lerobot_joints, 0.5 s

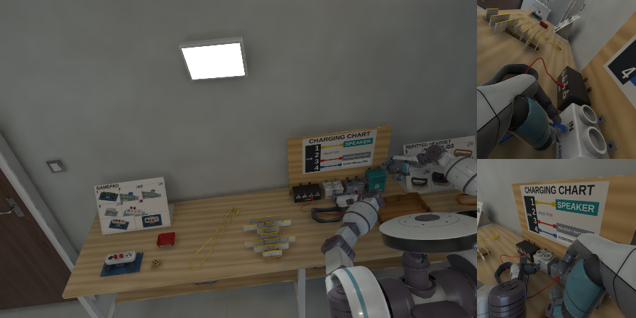R joints 99 56 -65 75 116 -58 -7, 853 -313 1034, -15 55 -82, 91 40 10, 12, tips 24 35 133, 26 81 136, 9 54 92. L joints 83 -10 -59 47 -20 -96 173, 962 -73 851, 87 10 -47, 20 -97 16, 0, tips 17 -45 152, 25 -71 155, 8 -56 79. Torso joints 433. Base. Camera -429 481 2186, 82 0 -57, -9 -99 -12
{"right_j1.pos": 98.6, "right_j2.pos": 55.6, "right_j3.pos": -64.6, "right_j4.pos": 75.1, "right_j5.pos": 116.2, "right_j6.pos": -58.0, "right_j7.pos": -6.8, "right_grip.pos": 10, "right_thumb_x.pos": 24.2, "right_thumb_y.pos": 34.9, "right_thumb_z.pos": 133.2, "right_index_x.pos": 26.3, "right_index_y.pos": 81.0, "right_index_z.pos": 135.6, "right_middle_x.pos": 8.9, "right_middle_y.pos": 54.3, "right_middle_z.pos": 92.4, "left_j1.pos": 83.2, "left_j2.pos": -10.2, "left_j3.pos": -59.1, "left_j4.pos": 46.9, "left_j5.pos": -20.3, "left_j6.pos": -95.6, "left_j7.pos": 173.4, "left_grip.pos": 0, "left_thumb_x.pos": 16.7, "left_thumb_y.pos": -44.9, "left_thumb_z.pos": 152.2, "left_index_x.pos": 24.8, "left_index_y.pos": -70.7, "left_index_z.pos": 155.2, "left_middle_x.pos": 8.5, "left_middle_y.pos": -56.1, "left_middle_z.pos": 78.9, "t1.pos": 433.2, "forward.pos": 0.0, "left.pos": 0.0, "turn_left.pos": 0.0}

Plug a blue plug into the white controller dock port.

{"right_j1.pos": 98.6, "right_j2.pos": 55.4, "right_j3.pos": -64.6, "right_j4.pos": 74.8, "right_j5.pos": 116.3, "right_j6.pos": -58.1, "right_j7.pos": -6.9, "right_grip.pos": 11, "right_thumb_x.pos": 24.3, "right_thumb_y.pos": 35.2, "right_thumb_z.pos": 133.1, "right_index_x.pos": 26.2, "right_index_y.pos": 81.1, "right_index_z.pos": 135.7, "right_middle_x.pos": 8.9, "right_middle_y.pos": 54.3, "right_middle_z.pos": 92.5, "left_j1.pos": 82.9, "left_j2.pos": -12.1, "left_j3.pos": -54.7, "left_j4.pos": 44.1, "left_j5.pos": -23.5, "left_j6.pos": -93.5, "left_j7.pos": 172.9, "left_grip.pos": 0, "left_thumb_x.pos": 22.8, "left_thumb_y.pos": -63.6, "left_thumb_z.pos": 146.3, "left_index_x.pos": 28.2, "left_index_y.pos": -49.6, "left_index_z.pos": 146.5, "left_middle_x.pos": 8.5, "left_middle_y.pos": -56.2, "left_middle_z.pos": 78.9, "t1.pos": 433.0, "forward.pos": 0.1, "left.pos": 0.0, "turn_left.pos": 0.0}
